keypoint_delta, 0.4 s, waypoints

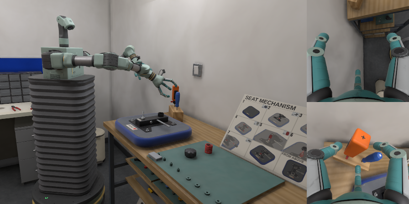R 134 283 1522, 82 56 7, 9 0 -100, 85, tips 0 -51 146, 43 25 147, -43 25 147. L -87 214 1824, 48 81 -34, -57 -1 -82, 142, tips 0 82 147, 71 -41 147, -71 -41 147. Base. Camera 479, 1 24 97, 100 -3 0

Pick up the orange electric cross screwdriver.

R532522502499499505501499496t500501500i501500500m500500500 L499500500501499500501499500 B500500500
